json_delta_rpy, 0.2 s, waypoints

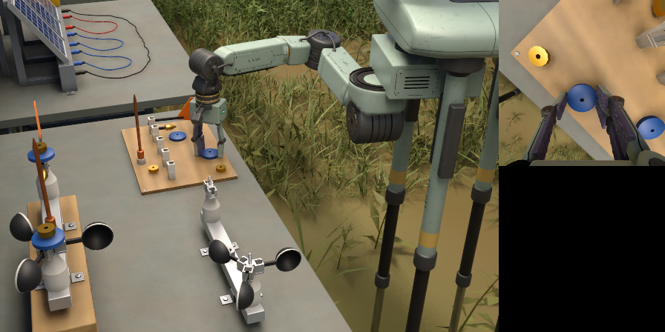R 619 -184 19, 0 0 -100, 91 -41 0, 48. Base. Camera 587 1330 859, -4 -86 -51, -100 5 -1

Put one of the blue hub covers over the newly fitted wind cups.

{"arm": {"position": {"x": -0.5, "y": 10.9, "z": 29.6}, "rotation": {"roll": 0.1, "pitch": 0.1, "yaw": 0.0}, "grip": 0.33}, "base": {"forward": 0.0, "left": 0.1, "turn_left": 0.0}}
